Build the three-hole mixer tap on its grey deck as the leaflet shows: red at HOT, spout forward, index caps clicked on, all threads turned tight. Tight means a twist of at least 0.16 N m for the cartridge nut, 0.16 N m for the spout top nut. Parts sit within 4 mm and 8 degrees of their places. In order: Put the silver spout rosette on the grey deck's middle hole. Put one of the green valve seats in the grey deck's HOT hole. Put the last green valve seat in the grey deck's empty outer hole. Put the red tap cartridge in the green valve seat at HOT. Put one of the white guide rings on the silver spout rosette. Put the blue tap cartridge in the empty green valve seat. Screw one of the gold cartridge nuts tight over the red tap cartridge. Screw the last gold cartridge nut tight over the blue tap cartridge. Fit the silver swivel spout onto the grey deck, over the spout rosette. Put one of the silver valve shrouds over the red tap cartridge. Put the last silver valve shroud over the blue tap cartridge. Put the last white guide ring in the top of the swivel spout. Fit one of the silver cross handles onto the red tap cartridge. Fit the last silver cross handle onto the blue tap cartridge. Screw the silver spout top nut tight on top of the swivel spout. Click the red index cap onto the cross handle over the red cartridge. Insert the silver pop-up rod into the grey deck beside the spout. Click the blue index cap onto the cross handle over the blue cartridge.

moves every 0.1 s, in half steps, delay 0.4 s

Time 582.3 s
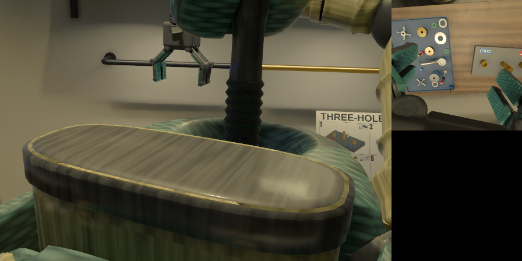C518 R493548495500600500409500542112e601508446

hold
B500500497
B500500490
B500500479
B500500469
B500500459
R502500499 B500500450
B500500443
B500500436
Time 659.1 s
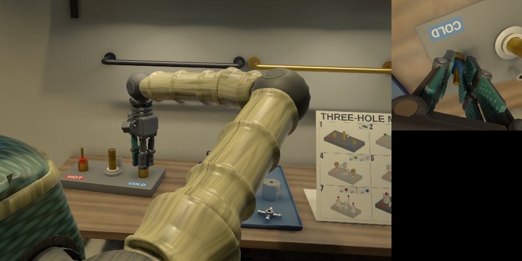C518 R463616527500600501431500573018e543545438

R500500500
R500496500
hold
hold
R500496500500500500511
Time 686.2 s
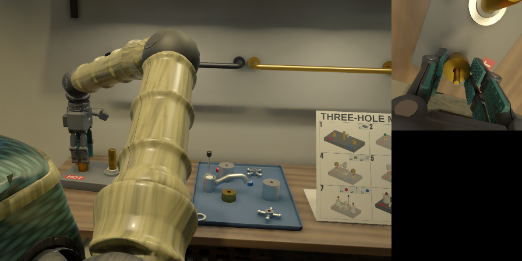C518 R414616537500600500489500401039e489528447

hold
R500502500500500500516
hold
hold
hold
R499498498500490500500
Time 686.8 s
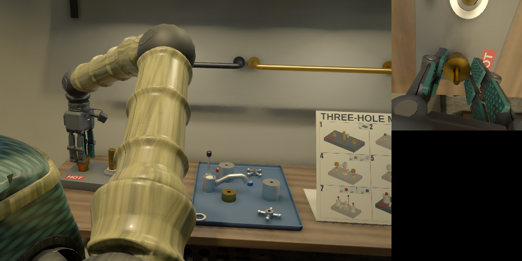C518 R414616537500600500468500405039e486526446

R497498499500468500500
R498498501500440500500
R500496500500414500500e528532514
R502494499500398500500
R502498499500394500500
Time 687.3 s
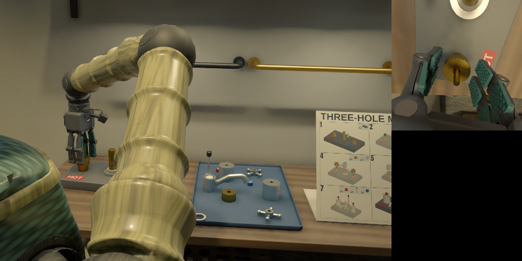C518 R414616537500600500470500404055e487526446

R500500500500396500500
R500500500500396500500
R500500500500396500500
R500500500500394500500
R500500500500394500500
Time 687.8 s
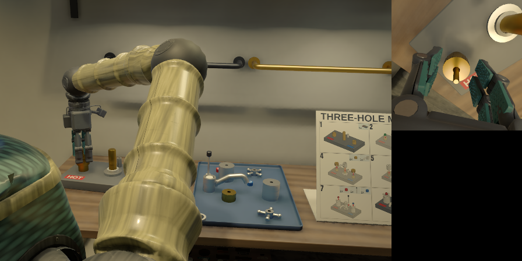C518 R414615537500600500548500412055e493533449

R500500500500396500500
R500500500500396500500
R500500500500394500500
R499500498500396500500
R499500498500396500500
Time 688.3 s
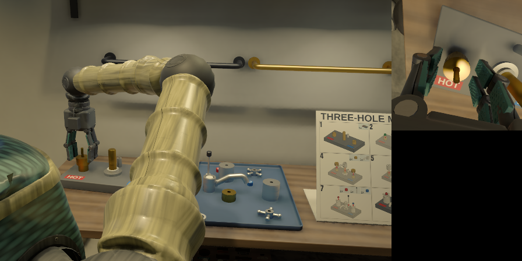C518 R414615537500600500600500492055e497541452

R498500501500394500500
R498502501500394500500
R500500500500396500500
R500498500500396500500
R499502498500396500500
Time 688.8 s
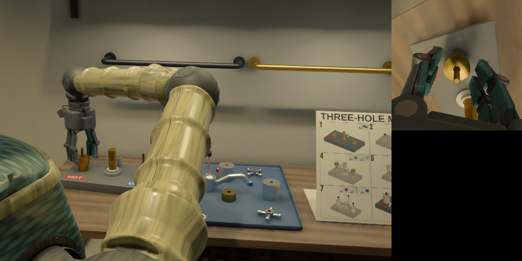C518 R415615537500600500562500578055e500548453

R500504500500396500500
R500502500500404500500
R500500500500422500500
R500502500500448500476
R500500500500478500500
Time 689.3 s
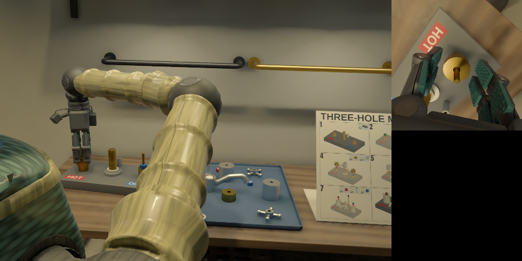C518 R414615537500600500468500595055e501553455

R500498500500494500500
hold
hold
R499498498500502500492
R499498498500516500500
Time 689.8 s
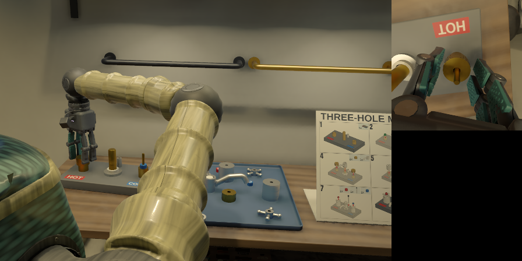C518 R414616537500600500420500560039e502556455

R499500498500538500500
R499500498500564500500
R499500498500586500500
R499500498500598500500
R500500500500602500500
R500500500500602500500
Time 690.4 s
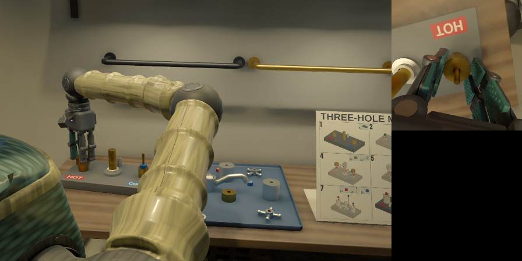C518 R414616537500600500428500570038e502556455

R500500500500600500500
R500500500500602500500e494474494
R500500500500604500500
R500500500500604500500
R500500500500604500500
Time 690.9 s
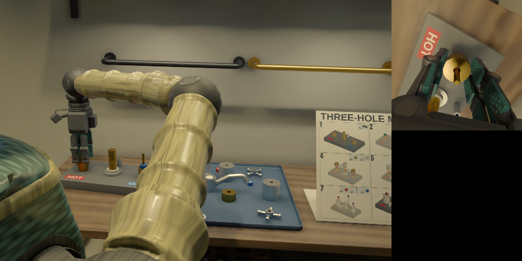C518 R414616537500600500509500600038e501552454

R500500500500606500500
R500502500500608500500
R500502500500608500500
R500502500500606500500
R500502500500606500500
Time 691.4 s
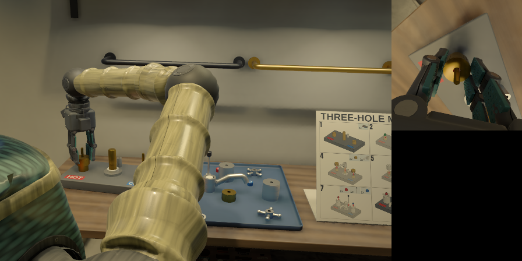C518 R414616537500600500588500548038e499545453

R500502500500606500500
R500502500500606500500
R502502499500608500500
R502502499500606500500
R502502499500598500500e477468489
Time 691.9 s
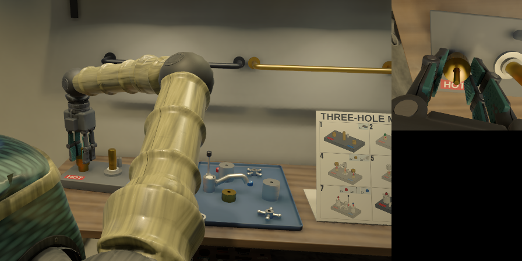C518 R414616537500600500587500451038e496539451

R502502499500584500500
R500500500499560498500
R500500500499532498500
hold
hold
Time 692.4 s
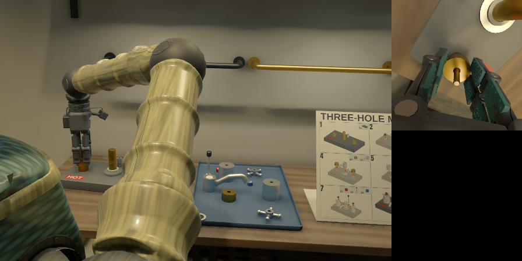C518 R414616537500600500509500400038e491531449

R502500499500516500500
R502500499500528500500
R500500500500522500500
hold
hold
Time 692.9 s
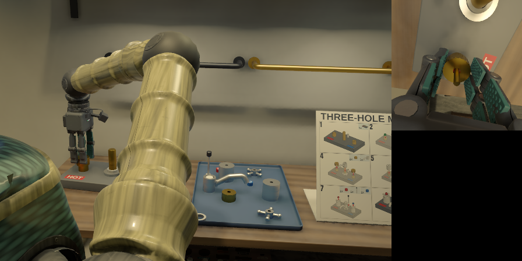C518 R414616537500600500482500402038e489529448

R500500500500502500510
hold
hold
hold
R499496498
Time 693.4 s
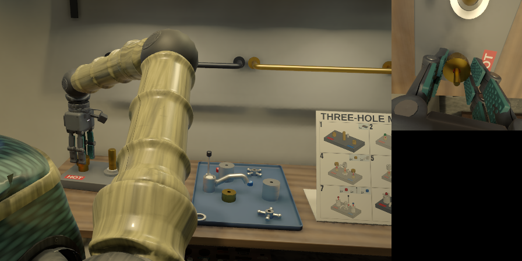C518 R414616537500600500469500405038e488528447

R499486498
R502472499500498500500
R516454497500492500500
R531442492500486500500
R550444486500476500500
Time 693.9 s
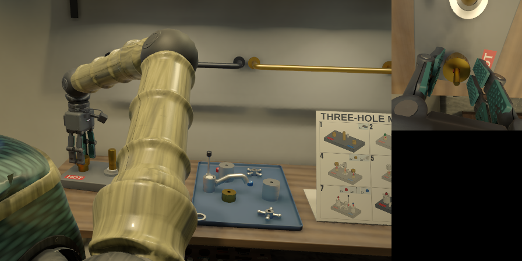C518 R414616537500600500468500405048e488528447

R563456481500468500500
R577470477500462500500
R586480474498458501500
R592490474498454501500
R596496472500452500500
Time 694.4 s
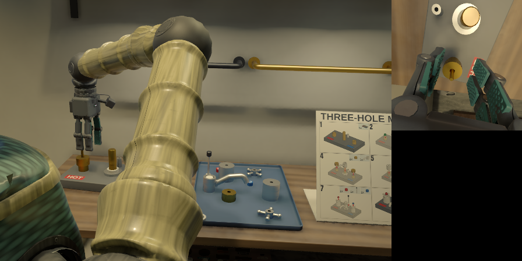C518 R422603535500600500482500402048e494522444

R601504473500452500500
R604506470499450498500
R602508470497450499500
R602508470498450501500
R602510470500450500500
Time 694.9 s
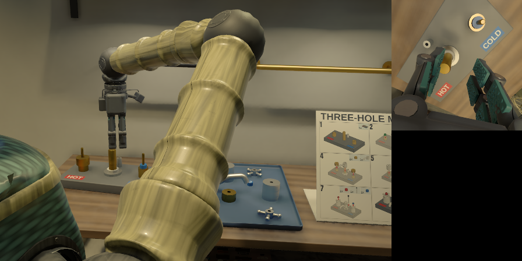C518 R447600527500600501524501403048e518518437

R602510470499450498500
R602508470499448498500
R602508472500448500500
R604510470498450501500
R602510470497450499500
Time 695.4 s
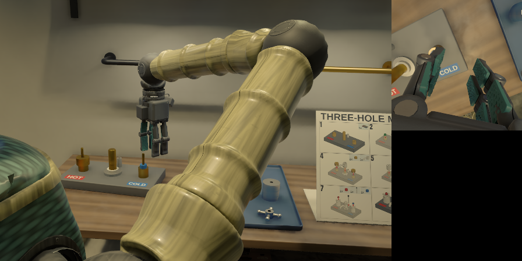C518 R475602519500600501566501425048e544522426

R600510471499450498500
R598510472499450498500
R594518473500452500500
R585530476500458500500e555538456
R565546480499468498500e543542471
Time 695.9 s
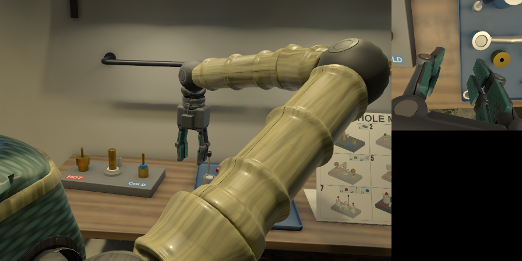C518 R504605511500600500593500464048e566528413

R544554487499476498500e527534485
R525548494500486500500
R508532497500496500500
R502516499
R498504501
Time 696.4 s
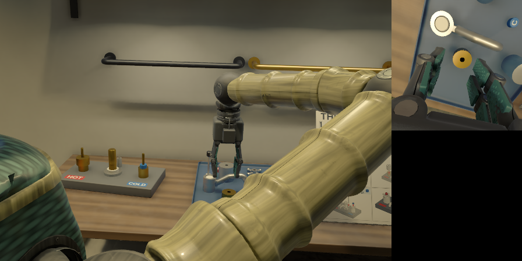C518 R526613504500600500600500502048e582537401

hold
hold
hold
R498500501
R496500501
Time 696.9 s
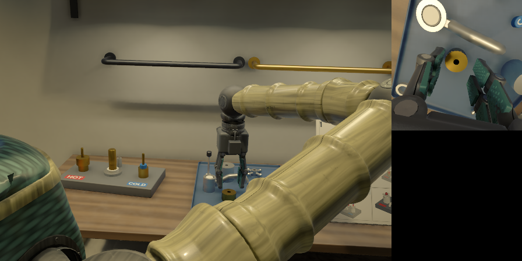C518 R528620504500600500600500506048e584541400

hold
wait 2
R499510498
R501522497
R502532499
R500534500
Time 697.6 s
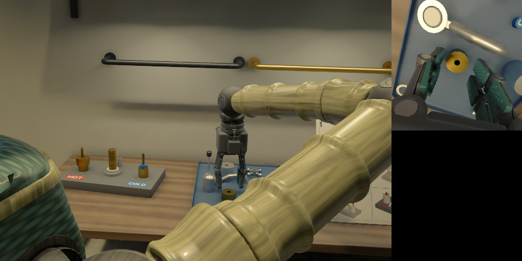C518 R528620504500600500600500506048e583541400

R498526501
R498512501
R498504501
hold
R500500500
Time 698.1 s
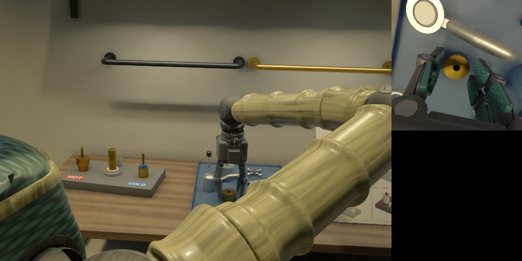C518 R528627504500600500600500506048e584544401

hold
R500498500500500500460
R498498501500500500460
R498500501500500500460
R499500498500500500490
R499498498500500500490
